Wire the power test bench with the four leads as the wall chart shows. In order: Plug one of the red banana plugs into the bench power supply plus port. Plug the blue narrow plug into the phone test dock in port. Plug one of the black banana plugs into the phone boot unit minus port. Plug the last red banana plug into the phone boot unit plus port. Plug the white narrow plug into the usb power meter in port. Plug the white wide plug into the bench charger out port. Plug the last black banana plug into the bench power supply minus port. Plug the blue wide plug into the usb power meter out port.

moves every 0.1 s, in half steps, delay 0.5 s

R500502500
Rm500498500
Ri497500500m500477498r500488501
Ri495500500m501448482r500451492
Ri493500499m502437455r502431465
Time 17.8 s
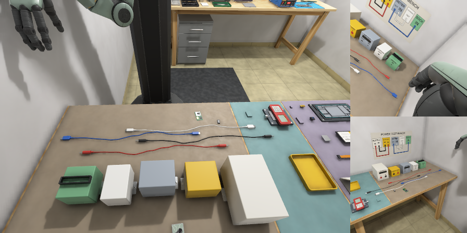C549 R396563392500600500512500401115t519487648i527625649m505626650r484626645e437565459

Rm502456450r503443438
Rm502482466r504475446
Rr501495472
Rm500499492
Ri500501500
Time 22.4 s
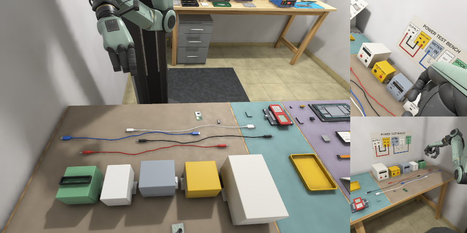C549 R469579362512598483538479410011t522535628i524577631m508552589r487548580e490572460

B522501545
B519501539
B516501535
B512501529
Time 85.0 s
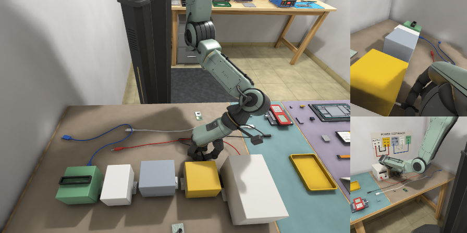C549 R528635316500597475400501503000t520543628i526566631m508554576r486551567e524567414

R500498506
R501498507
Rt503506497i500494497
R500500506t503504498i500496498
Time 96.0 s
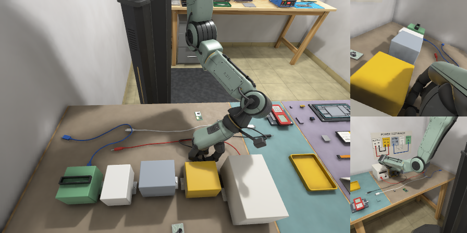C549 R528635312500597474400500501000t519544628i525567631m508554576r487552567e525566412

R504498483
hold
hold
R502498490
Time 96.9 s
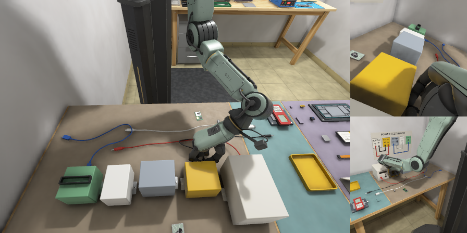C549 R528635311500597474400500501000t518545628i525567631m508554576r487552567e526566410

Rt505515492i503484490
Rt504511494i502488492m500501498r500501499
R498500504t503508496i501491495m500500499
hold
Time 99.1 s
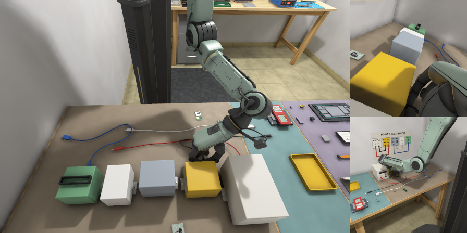C549 R528635311500596474400500501000t520544628i526567631m508554575r486552567e525566411

Rt501493500i499509499m500499506r500498505
Rt501496501i497507499m500499507r500496508
Ri497503499m500500507r500497508
R500496506i498499500m500500507r500499506
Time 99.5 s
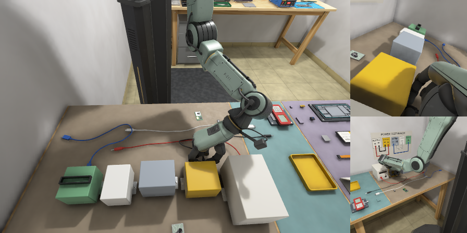C549 R528635311500596474400500501000t521542628i527569632m508554576r486552567e525566411

R500488508t501501500m500499506r500500504
R495478513m500499505r500500503
R488466519m500500502
R469466523500504500500t500498500i500502500m500500501
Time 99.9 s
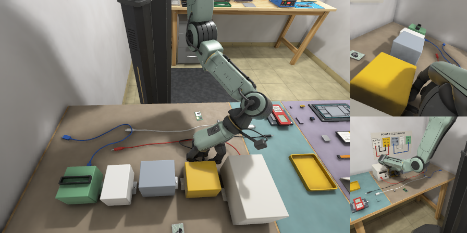C549 R528635311500596474400500501010t521536629i525577631m508553582r487549574e525566411

R447476525500510500500
R433486521500518500500
R427492521500528500500
R428494520500534497500
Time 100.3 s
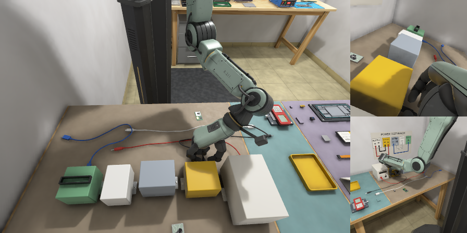C549 R528631312500596474400500501008t522537629i524576631m508552589r487549579e525567413

R428498520500534497500
R427498518500536500500
R427498518500536500500
R427498518500536500500
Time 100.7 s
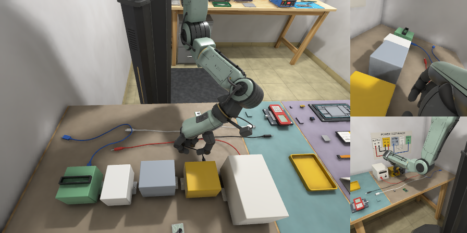C549 R516626317498596474401501511011t522535629i524578631m508552589r487549580e520568418

R427500518500536500500
R426500517501536499500
R426500517501534499500
R427500518499534499500
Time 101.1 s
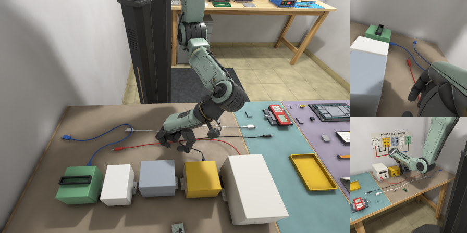C549 R500625321493597475407503537011t522535629i524578631m508552589r487549580e517568416

R427502518499536499500
R427502518500536500500
R427502518500534500500
R433506516499534499500
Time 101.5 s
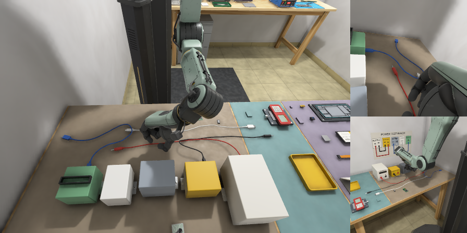C549 R483625324488597478420504561011t522535629i524578631m508552589r487549580e514567412

R440508515499536499500
R458512511499530501500
R483516508499522501500
R497514506500512500500
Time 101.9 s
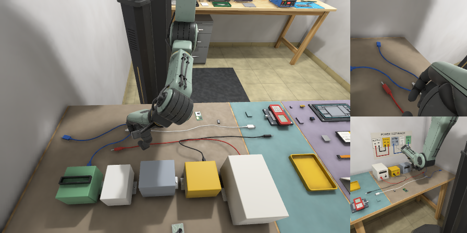C549 R467626327484597481439505579011t522535629i524578631m508552589r487549580e508565406

R500504503500504500500
R500500503
hold
hold
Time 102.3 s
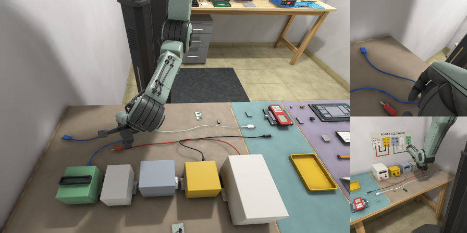C549 R456628329480597484460507591011t522535629i524578631m508552589r487549580e502562400

R487516498503500500500t500501499i500498499
R475532490507502502500t500504498i500496498m500500498r500500498
R473538492507502502500t500501499i500499499m499500500r500499500
R479536495506500503500t501504499i501497499m500500499r500500499
R484532501504500502500t501506498i501494498m500500496r500500496
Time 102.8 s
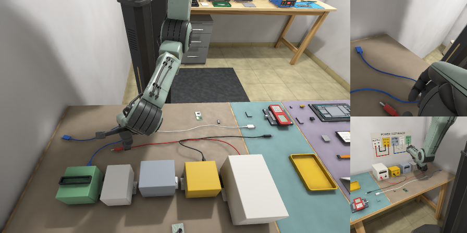C549 R456629330480597485463507593011t522535629i524578631m508552589r487549580e502561398

R493524504t501507498i501493498r500500496
R498518507t499497502i499503502m500500503r500500502
R500508506500500500500t499494503m500500503
Rm500500503
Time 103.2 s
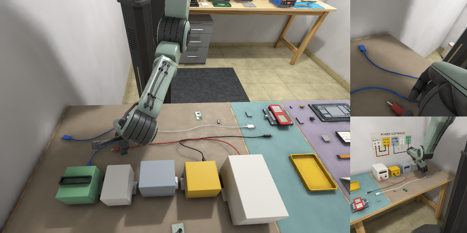C549 R452635328478597489464502593007t522538628i524575629m508552588r487548579e499557391

Ri499505502m500500501
Rt500497501
Ri499504502
Rt500501501i500500501
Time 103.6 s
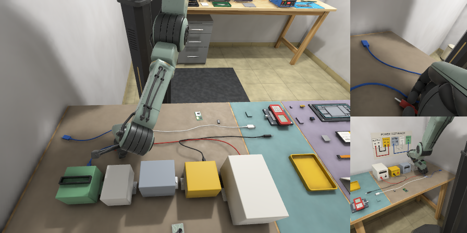C549 R450642327478597492464500593000t523542627i525571629m508552586r487548576e497553385

Rt500504501i500496501
Rt500504500
Rt500504500i501495500
Rt500503500i501494500
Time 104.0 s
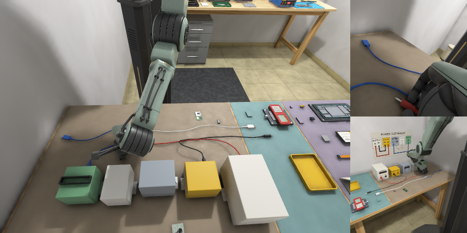C549 R449642327477597492465500593007t522538628i524575630m508552589r486548579e497553384

Rt500498500i501494499
Ri500497499
R501498504t500502499i500496498
R501498504t500507497i501494496m500500497r500500497
Rt501510496i502491495m500500496
